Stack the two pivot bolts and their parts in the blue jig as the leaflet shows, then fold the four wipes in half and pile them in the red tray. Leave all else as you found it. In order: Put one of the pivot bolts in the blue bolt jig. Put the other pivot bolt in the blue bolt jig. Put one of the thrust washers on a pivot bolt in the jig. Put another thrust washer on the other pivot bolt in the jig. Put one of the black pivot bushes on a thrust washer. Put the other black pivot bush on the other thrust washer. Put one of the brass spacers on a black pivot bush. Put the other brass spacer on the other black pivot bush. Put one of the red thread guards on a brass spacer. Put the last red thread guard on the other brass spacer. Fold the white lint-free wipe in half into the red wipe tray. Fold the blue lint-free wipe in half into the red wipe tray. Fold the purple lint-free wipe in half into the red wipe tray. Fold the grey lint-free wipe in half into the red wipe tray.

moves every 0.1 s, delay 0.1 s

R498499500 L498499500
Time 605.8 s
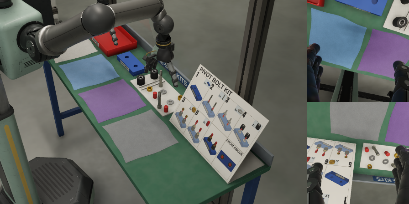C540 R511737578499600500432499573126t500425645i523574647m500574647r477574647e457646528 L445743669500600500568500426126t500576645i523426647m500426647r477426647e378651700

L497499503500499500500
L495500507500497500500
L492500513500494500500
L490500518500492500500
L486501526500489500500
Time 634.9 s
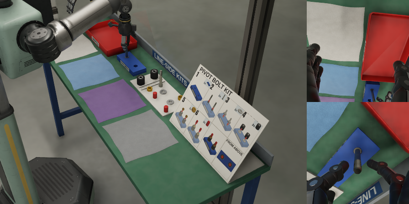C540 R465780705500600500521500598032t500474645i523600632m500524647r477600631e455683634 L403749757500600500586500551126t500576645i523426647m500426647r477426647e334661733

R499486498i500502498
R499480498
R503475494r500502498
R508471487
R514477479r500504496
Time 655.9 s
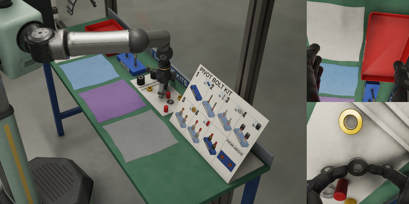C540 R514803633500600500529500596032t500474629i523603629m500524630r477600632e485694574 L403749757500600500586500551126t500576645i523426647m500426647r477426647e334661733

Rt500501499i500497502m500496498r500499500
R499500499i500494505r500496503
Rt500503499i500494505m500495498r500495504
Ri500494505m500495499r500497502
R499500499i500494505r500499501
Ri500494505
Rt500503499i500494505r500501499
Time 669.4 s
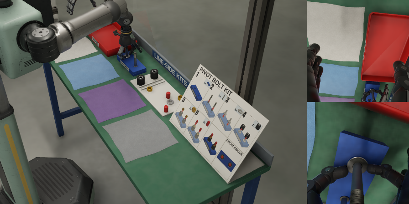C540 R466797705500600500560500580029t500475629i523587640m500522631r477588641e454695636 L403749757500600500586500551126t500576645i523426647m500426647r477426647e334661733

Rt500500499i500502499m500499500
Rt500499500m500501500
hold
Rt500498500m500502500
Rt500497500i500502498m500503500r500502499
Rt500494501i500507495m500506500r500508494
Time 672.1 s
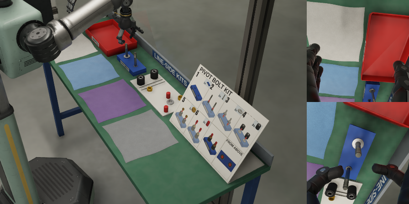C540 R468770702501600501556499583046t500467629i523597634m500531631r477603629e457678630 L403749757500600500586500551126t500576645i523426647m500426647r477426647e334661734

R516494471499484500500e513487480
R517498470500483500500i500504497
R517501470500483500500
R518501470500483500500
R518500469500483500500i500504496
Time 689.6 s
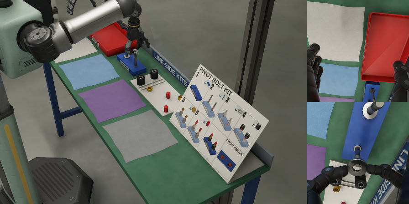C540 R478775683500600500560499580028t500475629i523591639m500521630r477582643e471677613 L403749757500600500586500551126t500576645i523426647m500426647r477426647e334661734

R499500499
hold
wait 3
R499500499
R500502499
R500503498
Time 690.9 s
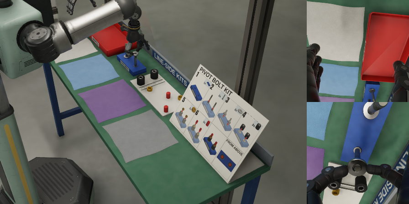C540 R478779684500600500560499580028t500475629i523591639m500521630r477582643e471679613 L403749757500600500586500551126t500576645i523426647m500426647r477426647e334661734

R500505498
R499505498
R499504498
R500504499
R500504499
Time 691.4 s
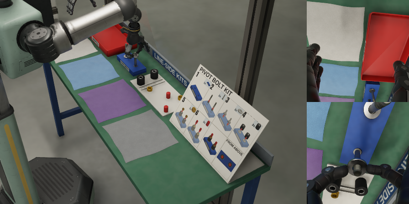C540 R478781683500600500560499580028t500475629i523591639m500521630r477582643e471680614 L403749757500600500586500551126t500576645i523426647m500426647r477426647e334661734

R499505499e497503506
R500505499e497501505
R500504498e498503504
R500504498500500500500
R499504499
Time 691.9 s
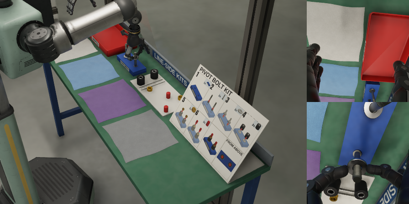C540 R478785683500600500560500580028t500475629i523591639m500521630r477582643e471681615 L403749757500600500586500551126t500576645i523426647m500426647r477426647e334661734

R499504499
R499504498
R500504498
R500505499
R499505499
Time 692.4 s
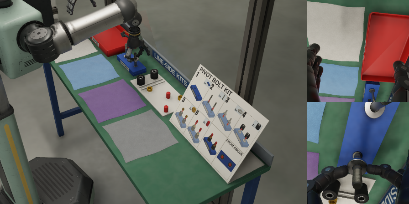C540 R478787683500600500560500580028t500475629i523591639m500521630r477582643e471683615 L403749757500600500586500551126t500576645i523426647m500426647r477426647e334661733

R499505498
R500504498
R500504499
R500504499
R500505499
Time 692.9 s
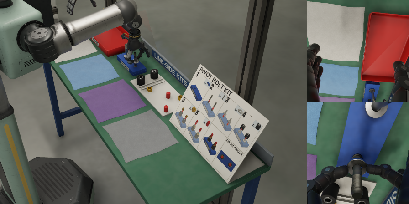C540 R478790684500600500560500580028t500475629i523591639m500521630r477582643e471685616 L403749757500600500586500551126t500576645i523426647m500426647r477426647e334661733

R499505498
R499504498
R500504499
R500504499
R499504499
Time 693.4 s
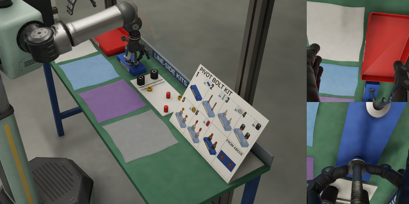C540 R478793684500600500560500580028t500475629i523591639m500521630r477582643e471687616 L403749757500600500586500551126t500576645i523426647m500426647r477426647e334661733

R499505498
R499505498
R500504498
R500502499
R500501499
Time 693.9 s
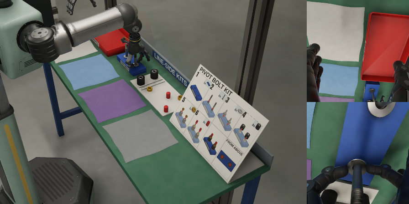C540 R478796683500600500560500580028t500475629i523591639m500521630r477582643e470689617 L403749757500600500586500551126t500576645i523426647m500426647r477426647e334661733

hold
R500500498
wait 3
Rt500502500m500497499
Rt500500499m500499500
Rt500499500m500501500
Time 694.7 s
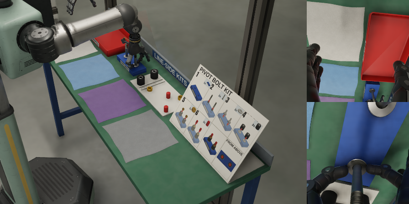C540 R478797683500600500560500580028t500475629i523591639m500521630r477582643e470689617 L403749757500600500586500551126t500576645i523426647m500426647r477426647e334661733

hold
R499499499t500498500m500502500
Rt500496500i500506496m500505500r500510494
Rt500493500i500507494m500509500r500513492
Rr500512492
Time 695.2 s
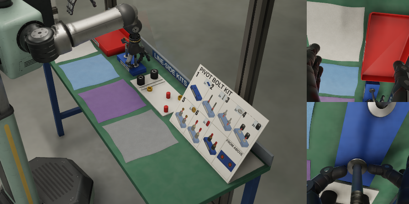C540 R478797684500600500560500580034t500473629i523594637m500524631r477587640e470689617 L403749757500600500586500551126t500576645i523426647m500426647r477426647e334661733

Rr500509494
Ri500505496r500507495
Rr500505496
Rr500505496
hold
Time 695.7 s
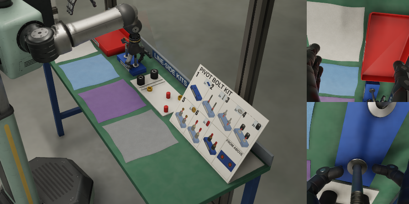C540 R478797684500600500560500580046t500467629i523596635m500531631r477600631e470689617 L403749757500600500586500551126t500576645i523426647m500426647r477426647e334661733

Ri500504497
hold
Ri500504496
Ri500504496
R500498499i500503497
R500495499
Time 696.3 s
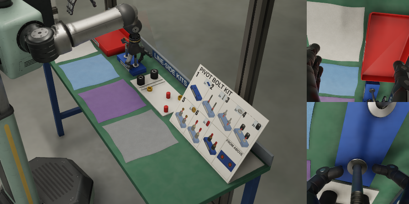C540 R478797684500600500560500580046t500467629i523601631m500531631r477603629e470689617 L403749757500600500586500551126t500576645i523426647m500426647r477426647e334661733

R499491499
R499487498
R499483498
R499478499
R500474499e498485500
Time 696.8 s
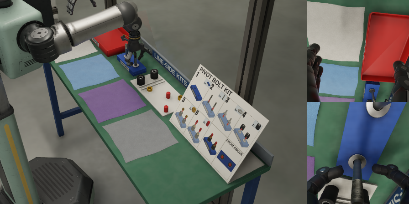C540 R478791683500600500560499580046t500467629i523602629m500531631r477603629e471686616 L403749757500600500586500551126t500576645i523426647m500426647r477426647e334661733

R500474499e497483500
R500474499
R499475498
R500473498500499500500
R500474498500496501500
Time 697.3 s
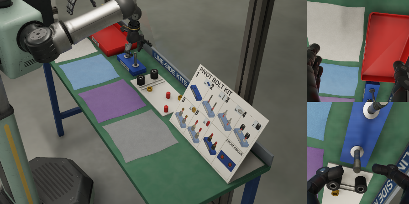C540 R478778684501600500560499580046t500467629i523602629m500531631r477603629e470678614 L403749757500600500586500551126t500576645i523426647m500426647r477426647e334661733

R503477496500492500500
R509481492500487500500
R514488487500484500500
R518496484500484500500
R520501483500483500500e503497494
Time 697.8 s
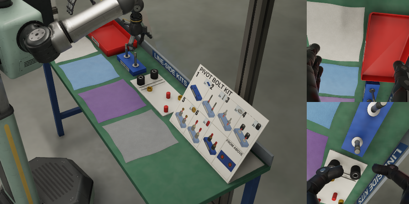C540 R482767681500600501545499589046t500467629i523602629m500531631r477603629e471671610 L403749757500600500586500551126t500576645i523426647m500426647r477426647e334661733

R520503484500483500500e502496495
R519503484500484500500
R519503483500484500500
R519503483500484500500e505505492
R519502484500483499500e506509493
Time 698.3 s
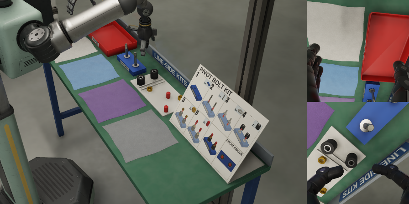C540 R493769672500600500515500599046t500467629i523602629m500531631r477603629e473669604 L403749757500600500586500551126t500576645i523426647m500426647r477426647e334661734

R518503485500485499500
R514502487500488500500e504507496
R510501490500491500500e503507498
R507501493500494500500e502506500
R503500496500496500500
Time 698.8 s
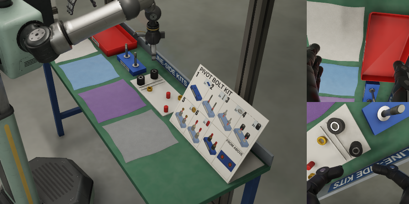C540 R501770666500600500491500600046t500467629i523602629m500531631r477603629e476672599 L403749757500600500586500551126t500576645i523426647m500426647r477426647e334661734

hold
hold
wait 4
R499499500
hold
hold
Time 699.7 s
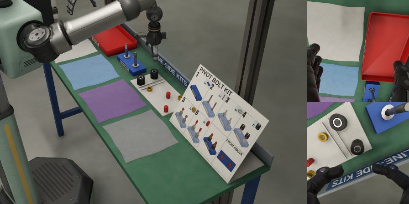C540 R502770665500600500486500599046t500467629i523602629m500531631r477603629e476672599 L403749757500600500586500551126t500576645i523426647m500426647r477426647e334661734

hold
Rt500499502m500502502
Rt500491510m500511510
Rt500475516m500526516
Rt500468514m500532513
Rt500471507m500526506
Rt500482501m500518500
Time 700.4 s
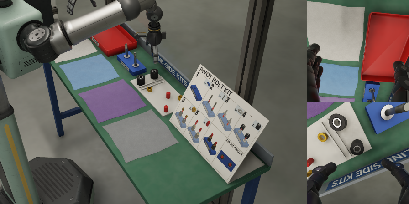C540 R502770665500600500486500599093t500446645i523602629m500556646r477603629e476672599 L403749757500600500586500551126t500576645i523426647m500426647r477426647e334661734

Rt500488498
hold
hold
R499500498t500507500m500495501
R499502498t500511500m500492500
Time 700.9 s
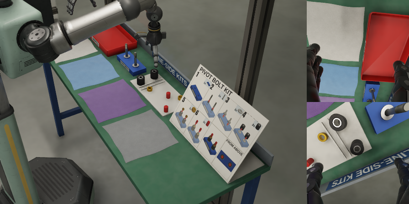C540 R502770665500600500486500599126t500425645i523602629m500574646r477603629e476672599 L403749757500600500586500551126t500576645i523426647m500426647r477426647e334661734

R499504499t500512500m500489500
R499505499t500509500m500490500
R499507499t500507500m500490500
R500509499t500506500m500490500
R500509498t500505500m500489500
